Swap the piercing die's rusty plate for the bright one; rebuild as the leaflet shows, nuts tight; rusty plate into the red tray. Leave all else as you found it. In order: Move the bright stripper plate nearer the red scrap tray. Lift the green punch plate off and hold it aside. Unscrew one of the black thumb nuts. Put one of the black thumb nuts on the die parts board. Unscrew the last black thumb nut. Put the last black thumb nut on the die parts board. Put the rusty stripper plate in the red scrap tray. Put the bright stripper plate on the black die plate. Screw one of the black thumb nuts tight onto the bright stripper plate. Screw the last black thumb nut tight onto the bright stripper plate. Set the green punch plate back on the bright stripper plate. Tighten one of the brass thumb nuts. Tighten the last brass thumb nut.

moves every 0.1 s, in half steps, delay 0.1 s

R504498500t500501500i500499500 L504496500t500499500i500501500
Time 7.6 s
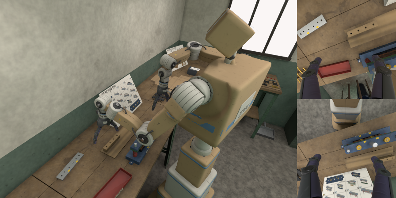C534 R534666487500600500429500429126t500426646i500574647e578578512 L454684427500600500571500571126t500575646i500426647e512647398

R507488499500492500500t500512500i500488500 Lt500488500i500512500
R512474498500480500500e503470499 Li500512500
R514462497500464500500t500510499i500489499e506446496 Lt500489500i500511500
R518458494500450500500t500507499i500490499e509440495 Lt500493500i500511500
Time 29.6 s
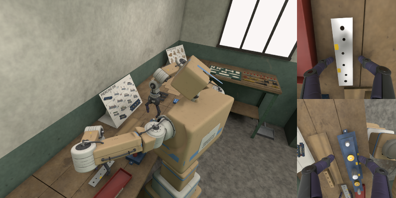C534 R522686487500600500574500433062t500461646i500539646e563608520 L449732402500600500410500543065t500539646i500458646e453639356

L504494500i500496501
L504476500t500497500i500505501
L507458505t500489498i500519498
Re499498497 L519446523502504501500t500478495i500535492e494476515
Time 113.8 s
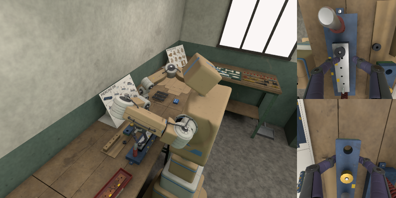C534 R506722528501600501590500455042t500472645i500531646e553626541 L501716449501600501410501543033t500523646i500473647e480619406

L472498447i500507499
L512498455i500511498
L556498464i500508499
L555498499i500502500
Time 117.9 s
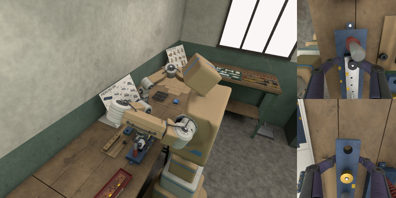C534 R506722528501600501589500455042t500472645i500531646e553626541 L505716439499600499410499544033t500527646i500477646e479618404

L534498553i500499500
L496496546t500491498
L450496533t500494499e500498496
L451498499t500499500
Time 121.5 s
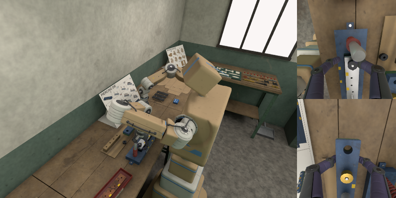C534 R506722528501600501590500455042t500472645i500531646e553626541 L505717438499600499410499543033t500526646i500477646e479618404

L491500537503474499500e503502514
L491500518500480500500t500495499
hold
Lt500499500
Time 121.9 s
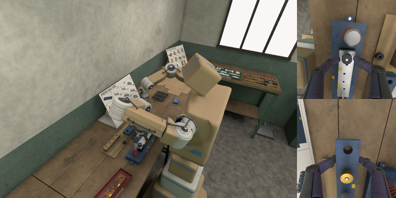C534 R506722528501600501590500455042t500472645i500531646e553626541 L503717444500600500405500531032t500524646i500476646e480619406

hold
Lt500496500i500505500
hold
Lt500496500
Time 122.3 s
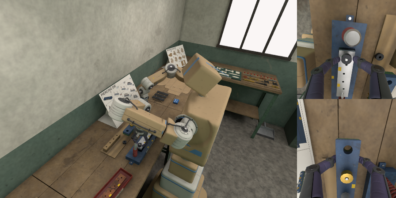C534 R506722528501600501590500455042t500472645i500531646e553626541 L503717444500600500405500531026t500521646i500479647e480619406

Lt500500501i500501500
Lt500485494i500523490
Lt500470484i500542474
L503496499500504500500t500461475i500552459
L503496499500528500500
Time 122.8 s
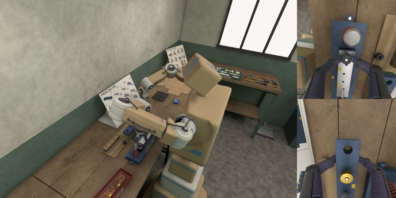C534 R506722528501600501590500455042t500472645i500531646e553626541 L503717444500600500405500532020t500518645i500482645e480619406

L503496499500554500500i500551461
L503494499500568500500
L503494499500566500500
L503494499500542500500
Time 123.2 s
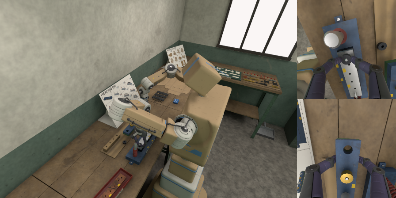C534 R506722528501600501590500455042t500472645i500531646e553626541 L503717444500600500427500569019t500518644i500483645e480618406

hold
L503494499499504502500
hold
hold
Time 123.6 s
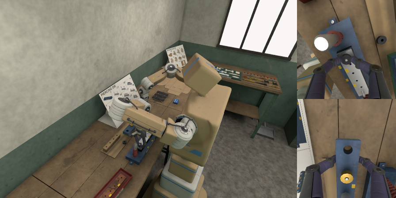C534 R506722528501600501590500455042t500472645i500531646e553626541 L503717444500600499432500574019t500518644i500483645e480618406

hold
hold
L504494500
L504492500
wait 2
L504492500500518500500e502494501
L504492500500536500500e501490498
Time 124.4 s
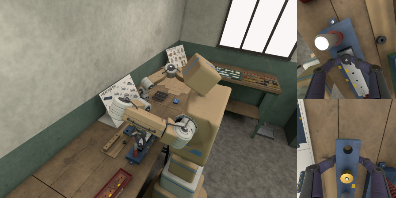C534 R506722528501600501590500455042t500472645i500531646e553626541 L503717444500600499435500576019t500518644i500483645e480618406

L503492499500542500500e504492502
L503492499500538500500
L504492500502526501500
hold
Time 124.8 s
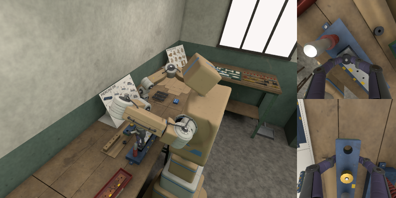C534 R506722528501600501590500455042t500472645i500531646e553626541 L503717444500600500456500590019t500518644i500483645e480617406

hold
Lt500471484i500542474
Lt500489496i500516494
Lt500501500i500499500
L503494499t500503500i500497500
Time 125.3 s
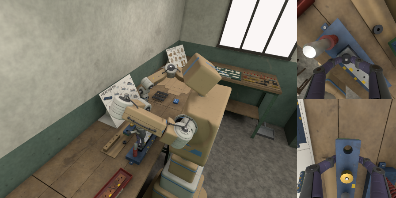C534 R506722528501600501590500455042t500472645i500531646e553626541 L503717444500600500457500590023t500520645i500481646e480617406

Lt500504500i500496500
Lt500509500i500491500
Lt500509501
Lt500505501
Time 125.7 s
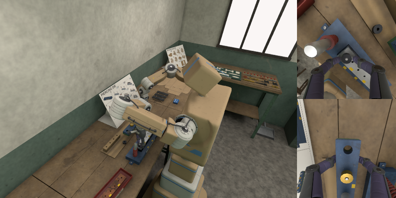C534 R506722528501600501590500455042t500472645i500531646e553626541 L503717444500600500457500590038t500528645i500474646e480617406

L502494501
L500478500
L497460501500496500500i500499501
L484452507500486500500
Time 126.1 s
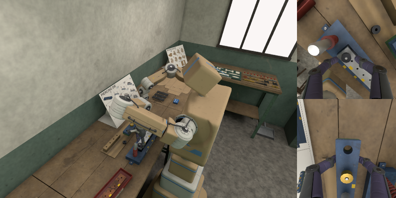C534 R506722528501600501590500455042t500472645i500531646e553626541 L503713444500600500456500590042t500529646i500471646e481614404

L468454515500478500500
L456470523498470499500t500501500
L454486529498466499500
L455502531500466500500
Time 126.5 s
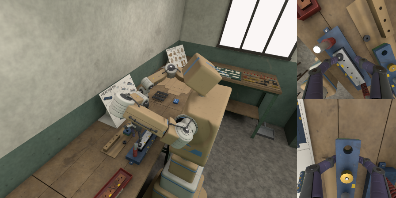C534 R506722528501600501590500455042t500472645i500531646e553626541 L494706449500600500439501579043t500530646i500470647e482611403

L457512530501464503500
L461522527501464503500
L461526527502464501500
L460532525502466501500
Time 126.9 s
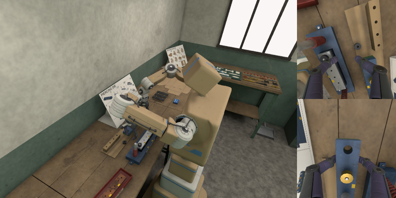C534 R506722528501600501590500455042t500472645i500531646e553626541 L483712456501600500418501557043t500530646i500471647e481616407

L462534519501470503500e500526526
L469530518501476503500
L475524514501484503500
L486514507
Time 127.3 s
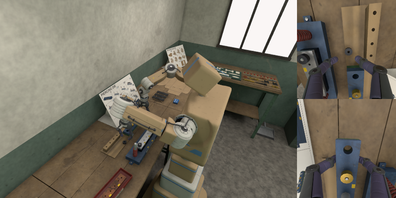C534 R506722528501600501590500455042t500472645i500531646e553626541 L477718459500600500411500545043t500530646i500471647e481621411

L497502503500498500500
hold
hold
hold
hold
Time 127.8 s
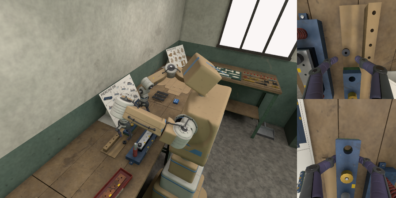C534 R506722528501600501590500455042t500472645i500531646e553626541 L476719459500600500410500544043t500530646i500471647e481622412

L503498499
L503500499
hold
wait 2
L503512497
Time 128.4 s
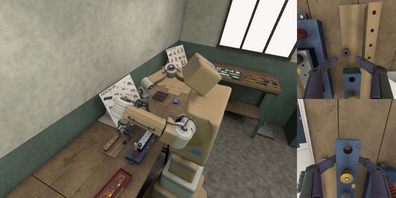C534 R506722528501600501590500455042t500472645i500531646e553626541 L476719459500600500410500544043t500530646i500471647e481622412

L504526495
L502534496
L502534496502500501500
L503530497
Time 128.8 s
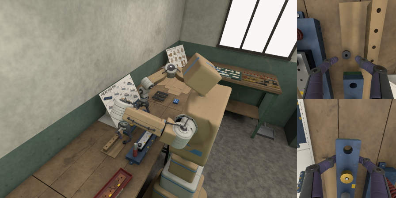C534 R506722528501600501590500455042t500472645i500531646e553626541 L476725459500600500410500544043t500530646i500471647e480627413

L503522499
L503510499
L503502499
hold
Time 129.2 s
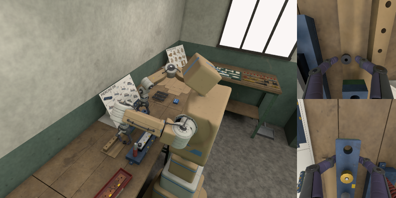C534 R506722528501600501590500455042t500472645i500531646e553626541 L476730459500600500410500544043t500530646i500471647e480629413

hold
Lt500495500i500506500
hold
Lt500495500i500506500
Lt500495500i500506500
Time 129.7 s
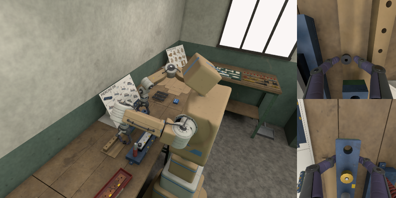C534 R506722528501600501590500455042t500472645i500531646e553626541 L476730459500600500410500544032t500525646i500476647e480629413

Lt500495500i500506500
Lt500495500i500506500
Lt500495500i500506500
Lt500499500i500503499
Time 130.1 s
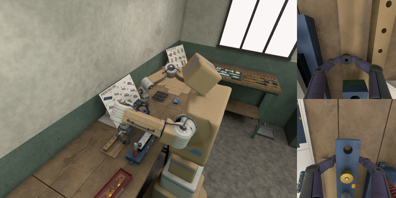C534 R506722528501600501590500455042t500472645i500531646e553626541 L476729459500600500410500544023t500520646i500481648e480629413

Lt500488495i500519492
Lt500477489i500535481
L503494499t500469483i500543472
L504478500
L512460498i500543473
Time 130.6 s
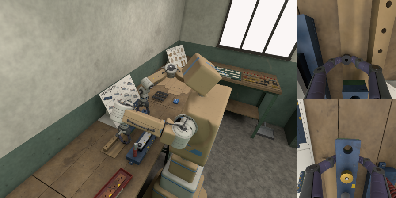C534 R506722528501600501590500455042t500472645i500531646e553626541 L476728459500600500410500544019t500518645i500482646e480628412

L531448493
L552442493t500471485
L573442502
L583446514
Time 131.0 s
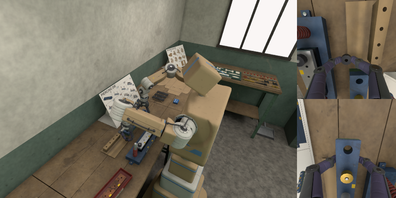C534 R506722528501600501590500455042t500472645i500531646e553626541 L484718458499600501410499544019t500518645i500482646e480621411

L590456535
L587468551e537480567
L588478560
L584486558
